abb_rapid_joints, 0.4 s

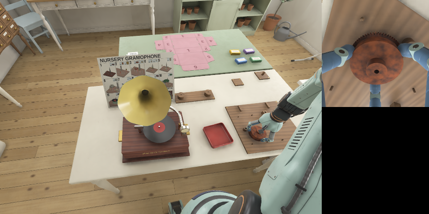R joints 46 45 104 9 27 -52, 324 -363 38, 0 0 -100, 100 -3 0, 69, tips 0 -41 146, 38 22 146, -36 21 146. Torso joints 304. Base. Head -8 54. Camera 43 199 759, 58 -8 -81, -14 -99 0
MoveAbsJ [46.4,45.0,104.4,9.0,26.9,-52.5], vmax, fine, tool0;
g_MoveTo 68.7;
Set_thumb [0.0,-41.3,146.2];
Set_index [38.3,21.8,146.2];
Set_middle [-36.3,20.5,146.4];
Set_torso [303.8];
Set_base [0.0,0.0,0.0];
Set_head [-8.1,54.0];

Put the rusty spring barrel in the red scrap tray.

MoveAbsJ [41.7,35.5,112.4,8.0,27.9,-61.7], vmax, fine, tool0;
g_MoveTo 53.7;
Set_thumb [0.0,-21.8,140.5];
Set_index [10.2,6.8,137.1];
Set_middle [-10.4,6.6,136.5];
Set_head [-8.3,54.0];
